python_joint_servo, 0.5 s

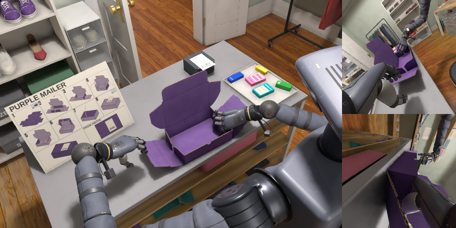R joints 17 34 -37 108 54 -33 -87, 548 -77 39, 85 14 -50, -15 99 3, 0, tips 15 40 123, 21 51 126, 5 52 124, -12 51 122, -27 49 109. L joints 36 59 -30 85 115 -79 -71, 505 310 118, 3 -28 -96, -17 94 -29, 47, tips 15 -16 124, 21 -78 125, 4 -78 125, -13 -78 122, -27 -80 109. Torso joints 737. Base. Camera -120 448 988, 62 -29 -73, -50 -86 -8
right.servo_j([0.289, 0.597, -0.640, 1.887, 0.942, -0.578, -1.515])
right.gripper.move(0.000)
right.move_thumb(0.015, 0.040, 0.123)
right.move_index(0.021, 0.051, 0.126)
right.move_middle(0.005, 0.052, 0.124)
right.move_ring(-0.012, 0.051, 0.122)
right.move_little(-0.027, 0.049, 0.109)
left.servo_j([0.633, 1.032, -0.526, 1.477, 2.008, -1.376, -1.239])
left.gripper.move(0.047)
left.move_thumb(0.015, -0.016, 0.124)
left.move_index(0.021, -0.078, 0.125)
left.move_middle(0.004, -0.078, 0.125)
left.move_ring(-0.013, -0.078, 0.122)
left.move_little(-0.027, -0.080, 0.109)
torso.move(0.737)
base.move(0.000, 0.000, 0.000)

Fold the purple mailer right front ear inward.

right.servo_j([0.276, 0.600, -0.654, 1.871, 0.948, -0.529, -1.562])
right.move_thumb(0.021, 0.071, 0.106)
right.move_index(0.019, 0.030, 0.115)
right.move_middle(0.004, 0.044, 0.120)
right.move_ring(-0.011, 0.045, 0.119)
left.servo_j([0.720, 0.919, -0.568, 1.249, 1.997, -1.569, -1.478])
left.gripper.move(0.046)
left.move_middle(0.004, -0.077, 0.125)
left.move_little(-0.028, -0.080, 0.109)
